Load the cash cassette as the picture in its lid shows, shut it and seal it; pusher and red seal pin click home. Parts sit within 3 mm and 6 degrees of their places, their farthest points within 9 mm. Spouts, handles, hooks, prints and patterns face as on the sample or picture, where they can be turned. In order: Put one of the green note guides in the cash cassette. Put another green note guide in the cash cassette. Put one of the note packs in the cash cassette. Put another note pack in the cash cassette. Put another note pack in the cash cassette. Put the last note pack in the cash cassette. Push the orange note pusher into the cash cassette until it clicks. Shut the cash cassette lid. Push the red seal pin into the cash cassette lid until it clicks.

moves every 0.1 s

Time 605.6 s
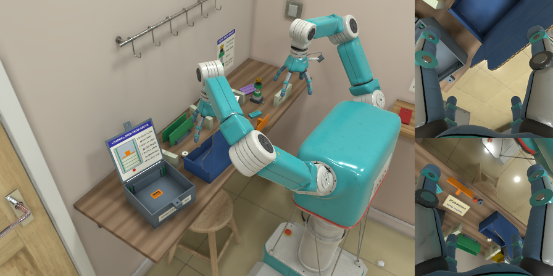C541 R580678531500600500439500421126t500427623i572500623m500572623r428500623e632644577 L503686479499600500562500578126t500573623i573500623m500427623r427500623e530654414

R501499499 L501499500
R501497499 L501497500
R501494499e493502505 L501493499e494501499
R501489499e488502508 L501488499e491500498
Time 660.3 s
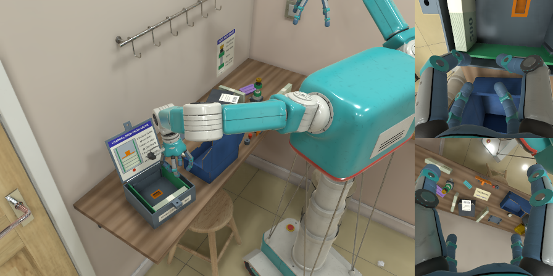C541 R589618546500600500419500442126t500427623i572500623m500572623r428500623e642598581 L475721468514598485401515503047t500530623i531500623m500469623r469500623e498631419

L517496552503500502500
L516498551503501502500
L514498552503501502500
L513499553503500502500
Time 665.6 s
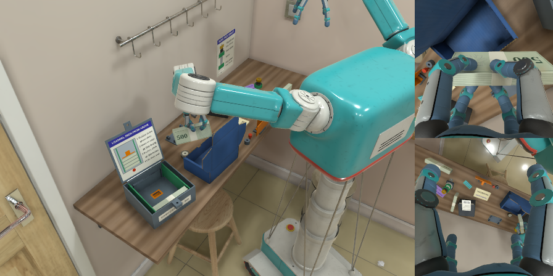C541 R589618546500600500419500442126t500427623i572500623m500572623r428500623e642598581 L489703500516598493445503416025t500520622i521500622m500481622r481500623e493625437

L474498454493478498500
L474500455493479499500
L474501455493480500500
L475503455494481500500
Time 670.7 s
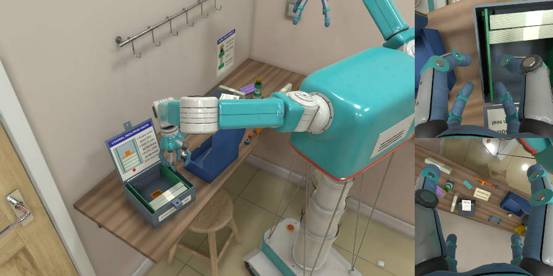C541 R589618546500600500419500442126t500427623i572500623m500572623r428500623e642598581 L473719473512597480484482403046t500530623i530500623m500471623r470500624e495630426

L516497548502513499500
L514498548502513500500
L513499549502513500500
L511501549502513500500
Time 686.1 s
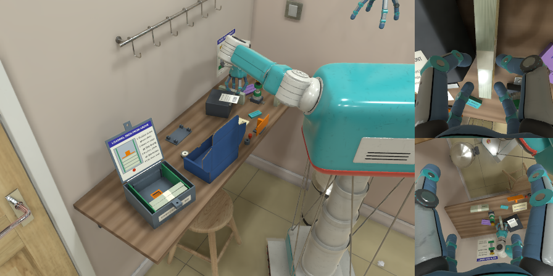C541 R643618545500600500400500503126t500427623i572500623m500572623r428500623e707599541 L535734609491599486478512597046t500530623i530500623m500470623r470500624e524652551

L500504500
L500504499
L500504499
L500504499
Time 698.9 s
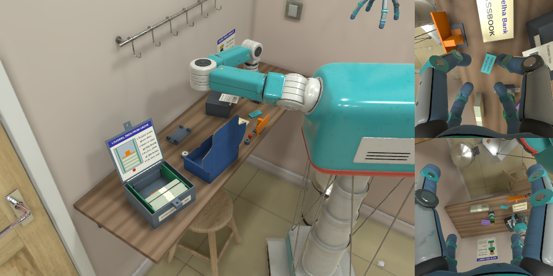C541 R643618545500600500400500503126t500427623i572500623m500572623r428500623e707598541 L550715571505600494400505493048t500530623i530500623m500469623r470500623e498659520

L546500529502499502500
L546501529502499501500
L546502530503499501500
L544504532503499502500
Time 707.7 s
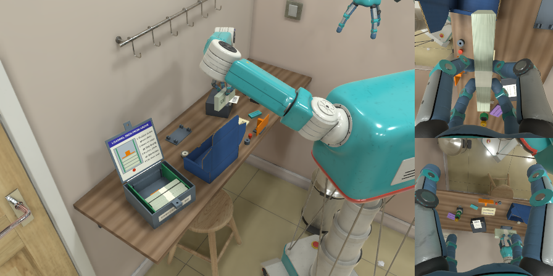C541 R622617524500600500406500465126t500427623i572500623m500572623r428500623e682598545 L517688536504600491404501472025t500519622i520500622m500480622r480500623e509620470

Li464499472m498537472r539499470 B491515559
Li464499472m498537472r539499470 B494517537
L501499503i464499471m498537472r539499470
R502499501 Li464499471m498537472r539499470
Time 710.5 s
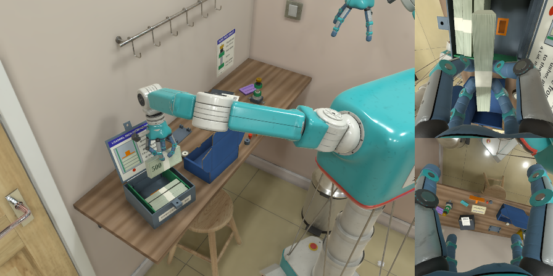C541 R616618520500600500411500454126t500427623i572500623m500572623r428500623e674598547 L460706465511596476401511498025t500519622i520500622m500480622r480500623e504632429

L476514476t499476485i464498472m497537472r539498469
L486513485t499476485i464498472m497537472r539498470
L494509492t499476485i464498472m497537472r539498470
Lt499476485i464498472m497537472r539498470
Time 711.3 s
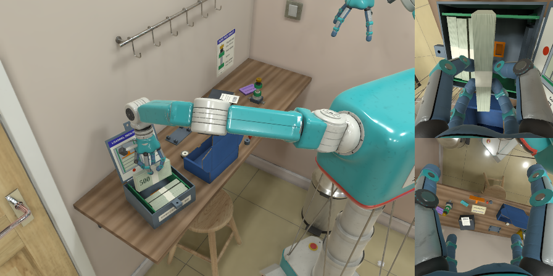C541 R616618520500600500411500454126t500427623i572500623m500572623r428500623e674598547 L453713458511596475401511501025t500519622i520500622m500480622r480500623e503636430

L504504504501501499500t499476485i464498472m497537472r539498470
L504507504t499476485i465498472m497537472r539498469
L502509502t499476485i465498472m497537472r539498469
L502509501t499476485i465498472m497537472r539498469
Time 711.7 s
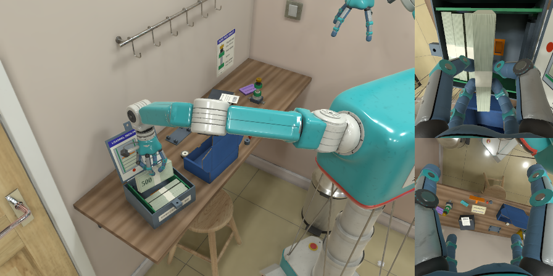C541 R616618520500600500411500454126t500427623i572500623m500572623r428500623e674598547 L454716460512596476401512501025t500519622i520500622m500480622r480500623e502638431

L503508501501500499500t499476485i465498472m497537472r539498470
L502508500503500497500t499476485i465498472m497537472r539498470
L499511497504500496500t499476485i465498472m497537472r539498469
R501499499 L498516495504500496500t499476485i465498472m497537472r539498469
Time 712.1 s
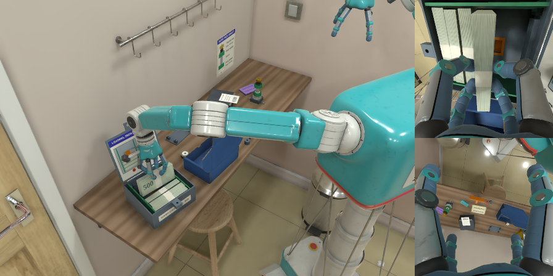C541 R616618520500600500411500454126t500427623i572500623m500572623r428500623e674598547 L455721459515597479401516502025t500519622i520500622m500480622r480500623e502641432

L498520496503500497500t499476485i465498472m497538472r539498469
L499521497t499476485i465498472m497538472r539498470
L500519498t499476485i465498472m497537472r539498470
L502514498t499476485i465498472m497537472r539498470
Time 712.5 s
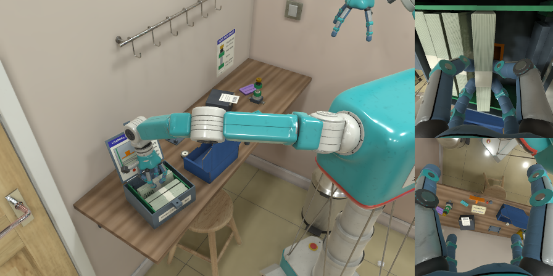C541 R616618520500600500411500454126t500427623i572500623m500572623r428500623e674598547 L454731458518597482402519502025t500519622i520500622m500480623r480500623e501648435

R501498499 L504508496t499476485i465498472m497537472r539498470
L504504496501500500500t500487494i479499489m498522489r523499488
L503502496t500500499i499500500m500501500r501500500
Lt500499500
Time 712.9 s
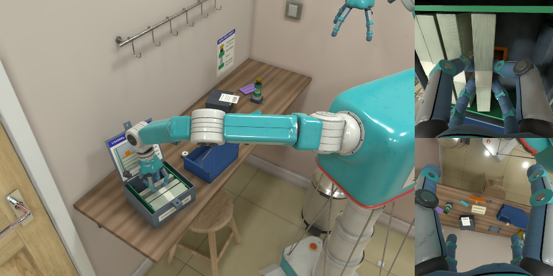C541 R616617520500600500411500454126t500427623i572500623m500572623r428500623e674598547 L455734457518597483402519503027t500520622i520500622m500480623r480500623e501648433

L501499499
hold
hold
L501498499t500502499i502500499m500498499r498500499
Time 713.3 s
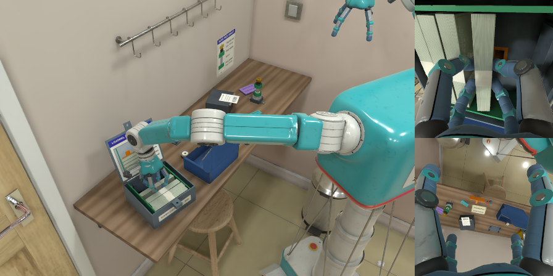C541 R617617520500600500411500454126t500427623i572500623m500572623r428500623e674598547 L455734457518597483402519502029t500521623i522500623m500479623r479500624e501648433

Lt500507499i507500499m500493499r492500499
L500497499t500509499i508500499m500491499r491500499
L500495499t500509500i508500500m500491500r491500499
L500492499t500503501i507500501m500496501r497500500
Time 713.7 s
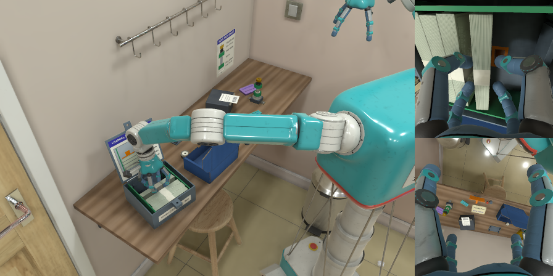C541 R616617520500600500411500454126t500427623i572500623m500572623r428500623e674598547 L455733457518597483402519502044t500529622i528500622m500472622r471500623e501648433

L501489499t500499501m500499501
L501482499r502500501
L501476500t500498500i498500500m500501500r503500500
L503471502t500496500i496500500m500499500r504500500
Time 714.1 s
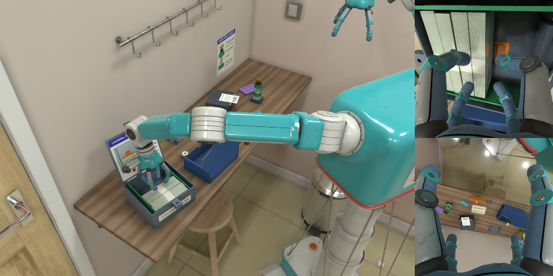C541 R617617520500600500411500454126t500427623i572500623m500572623r428500623e674598547 L456726457518597483402519502044t500528623i532500623m500471623r471500623e501643431

L506468506500499500500m500499500r504500500
L512472513501499501500i496500500
L519478520501499502500t500501500i498500500m500501500r500500501e504482493
L527487529502498503500t500494498i491500497m500512497r509500497e503484498
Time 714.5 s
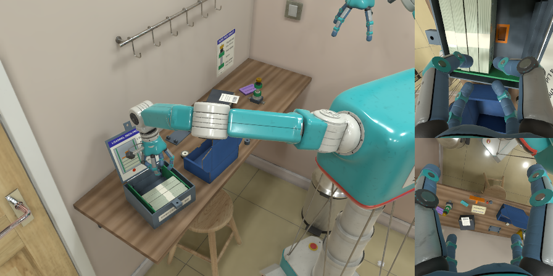C541 R616617520500600500411500454126t500427623i572500623m500572623r428500623e674598547 L460715463516597484401517501042t500525623i527500623m500470623r474500623e503636427

L532494538503498503500t500499500i498500500m500504500r501500500
L534499541503498504500t500495499i493500498m500507498r508500497
L533502542503497504500t500489496i484500494m500515494r516500493
L533502543503497504500t500502501i501500501m500499501r497500501
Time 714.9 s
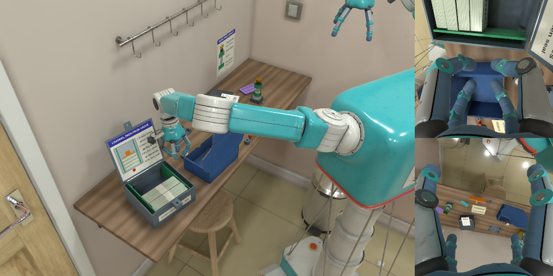C541 R616617520500600500411500454126t500427623i572500623m500572623r428500623e674598547 L475714480511599488401511498028t500520621i520500621m500479621r482500621e504632429

L533501543503497505500
L533501543504497505500i510500504
L533501542504497504500
L533500542504497504500
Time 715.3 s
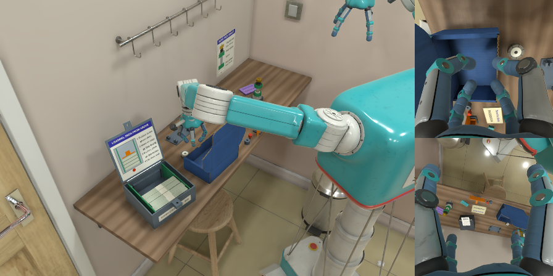C541 R616617520500600500411500454126t500427623i572500623m500572623r428500623e674598547 L489715500505600494400504494035t500524623i524500623m500476623r476500623e504632439

L534501542504497505500e505496531
L536501540504497505500e507495532
L537500539504497504500e508497532
L538501537504497504500e510498533
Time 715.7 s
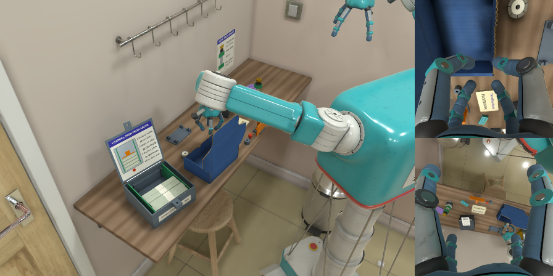C541 R617617520500600500411500454126t500427623i572500623m500572623r428500623e674598547 L504716518498600500401498490036t500525623i525500623m500475623r476500623e507630453

L540502535504497504500
L542502533504497504500
L543501532504497504500
L544501531504497504500
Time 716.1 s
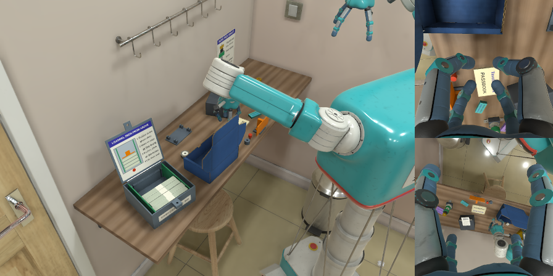C541 R616617520500600500411500454126t500427623i572500623m500572623r428500623e674598547 L522718533491600505401492485036t500525623i525500623m500475623r476500623e513630468

L545500530504497504500
L545498529503498503500
L544498529503498503500e528500535
L541501527e528502532
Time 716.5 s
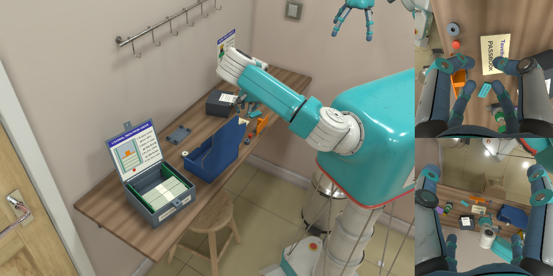C541 R616617520500600500411500454126t500427623i572500623m500572623r428500623e674598547 L542718547486599509402488481036t500525623i525500623m500475623r476500623e523630484

L536505524e526508528
L526514518
L517521512
L509521506
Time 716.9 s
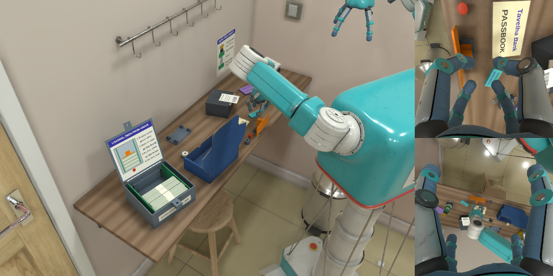C541 R617617520500600500411500454126t500427623i572500623m500572623r428500623e674598547 L554724556486599509403488481036t500525623i525500623m500475623r476500623e533635494

L504518501
L501510500
hold
hold
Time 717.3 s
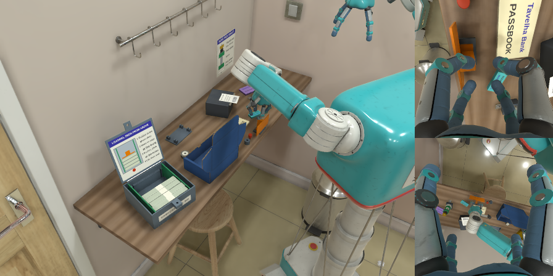C541 R616617520500600500411500454126t500427623i572500623m500572623r428500623e674598547 L555729556486599510403488481036t500525623i525500623m500475623r476500623e534639496

hold
L501503499501500501500
L502507499
L502510499
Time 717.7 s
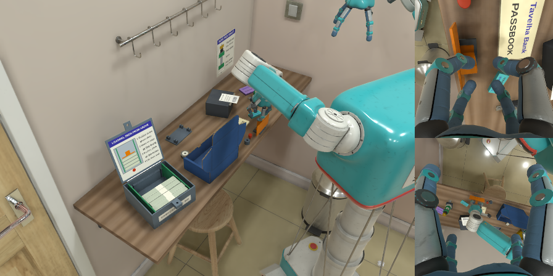C541 R616617520500600500411500454126t500427623i572500623m500572623r428500623e674598547 L556732556485598510403487481036t500525623i525500623m500475623r476500623e534640496

L500510500t500496500i496500500m500504500r504500500
L501509498t500495500i495500500m500505500r505500500
L502508497t500495500m500505500
L502504498t500495500i495500500m500505500r505500500
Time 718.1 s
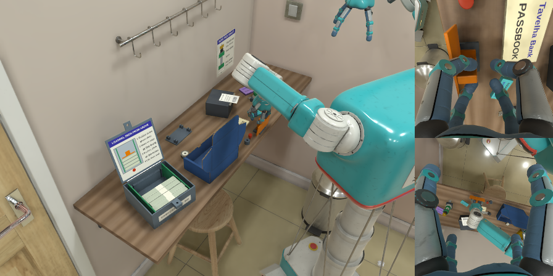C541 R616617520500600500411500454126t500427623i572500623m500572623r428500623e674598547 L556736556485598510403487481027t500520623i520500623m500480623r480500623e535643497

Lt500495500i495500500m500505500r505500500
Lt500495500i495500500m500505500r505500500
Lt500495500i495500500m500506500r505500500
Lt500495500i499500500m500501500r505500500
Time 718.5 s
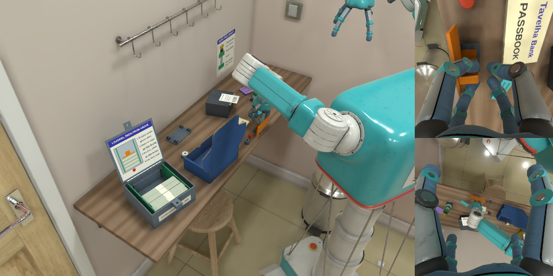C541 R616617520500600500411500454126t500427623i572500623m500572623r428500623e674598547 L556736556485598510403487481017t500514623i517500624m500483624r485500623e535643497

Lt500495500i500500499m500500499r505500500
Lt500495500m500500499r505500500
Lt500495500r506500500
Lt500495500r506500500
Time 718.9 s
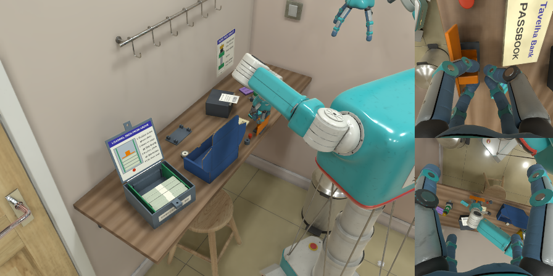C541 R616617520500600500411500454126t500427623i572500623m500572623r428500623e674598547 L556736556485598511403487481012t500508623i518500623m500482624r490500624e535643497

Lt500495500r506500500
Lt500495499r506500499
Lt500496497i495500498m500507497r506500496
Lt500497497
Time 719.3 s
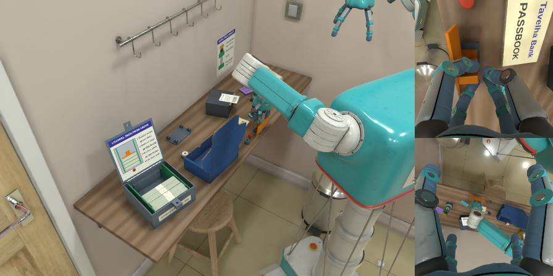C541 R616617520500600500411500454126t500427623i572500623m500572623r428500623e674598547 L556736556485598511403487481009t500506623i517500623m500484623r493500624e535643497

Lt500496498i493500498m500508498r507500496
Lt500496498m500507498
hold
hold
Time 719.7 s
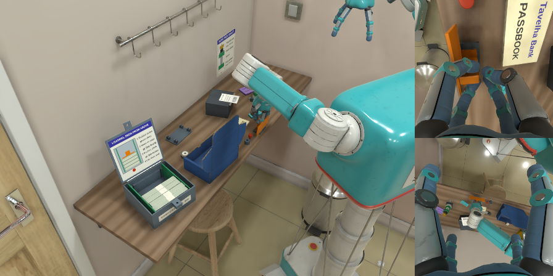C541 R616617520500600500411500454126t500427623i572500623m500572623r428500623e674598547 L556736556485598511403487481007t500505623i516500623m500485623r493500624e535643497

L501491499
L500483499t500497498r506500497
L497475497
L493470493
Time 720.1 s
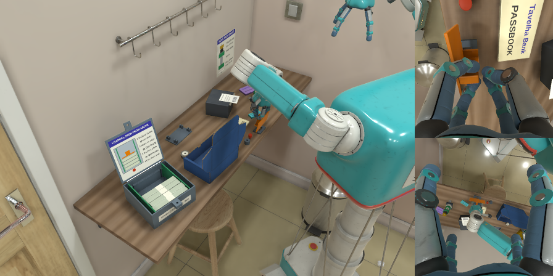C541 R617617520500600500411500454126t500427623i572500623m500572623r428500623e674598547 L555729555485598511403487481007t500506623i516500623m500485623r493500624e534639496

L483467487
L472468480500501500500t500497498r505500497
L464473474500502499500
L460479470499503499500e473483464
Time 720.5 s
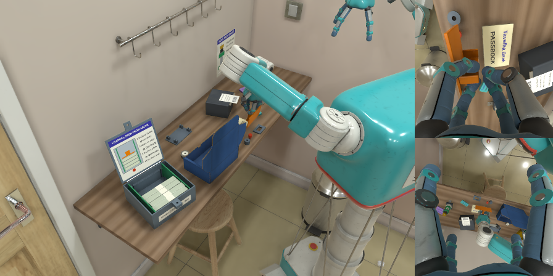C541 R616617520500600500411500454126t500427623i572500623m500572623r428500623e674598547 L542716546486598511402488483007t500506623i517500623m500485623r493500624e524629484

L458485468499503499500e475487463
L458488468499503499500t500498498
L458492467499503499500
L457496466499503500500r504500497
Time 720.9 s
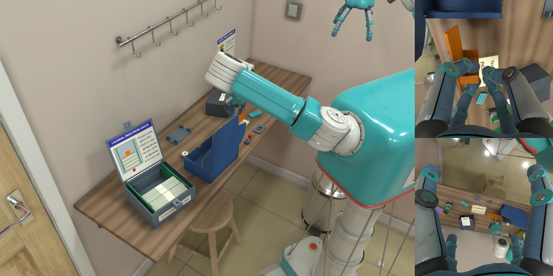C541 R616617520500600500411500454126t500427623i572500623m500572623r428500623e674598547 L523712532488599511401489488008t500506622i517500623m500485623r493500623e513625467

L458497465499503500500
L459497464499503499500
L460498463499503499500r504500498
L461498462499503499500e492500462
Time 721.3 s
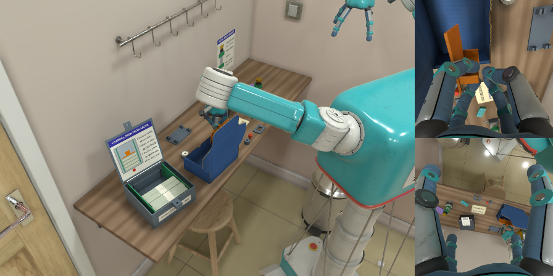C541 R616617520500600500411500454126t500427623i572500623m500572623r428500623e674598547 L505712516489599510401490492008t500506622i517500623m500485623r492500623e507626448

L462496462499503499500
L463495462499503499500
L462496461499503500500r504500498
L462496461499503500500
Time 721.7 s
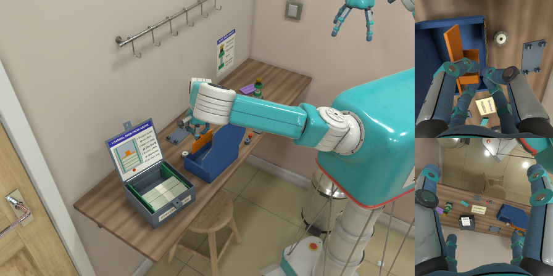C541 R616617520500600500411500454126t500427623i572500623m500572623r428500623e674598547 L487711500490599509400491497008t500506622i517500623m500485623r492500623e505627431

L462495461499503499500
L462495461499503499500
L462497461499503499500
L461497462500503500500t500498498
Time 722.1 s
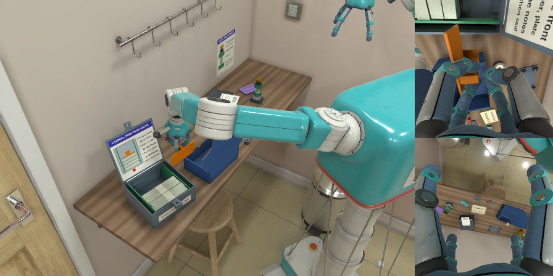C541 R616617520500600500411500454126t500427623i572500623m500572623r428500623e674598547 L471710482493599508400492502008t500506622i517500623m500485623r492500623e506629419

L461498463500502500500r503500498
L462500464
L465503467500501500500t500499499
L470506472
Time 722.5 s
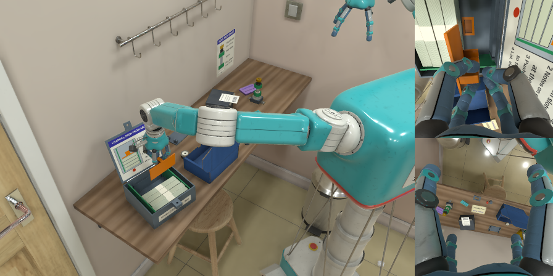C541 R616617520500600500411500454126t500427623i572500623m500572623r428500623e674598547 L454711467493599509400493503008t500506621i517500623m500485623r492500622e506631414

L479508481
L489508490e497502508
L496505496
hold
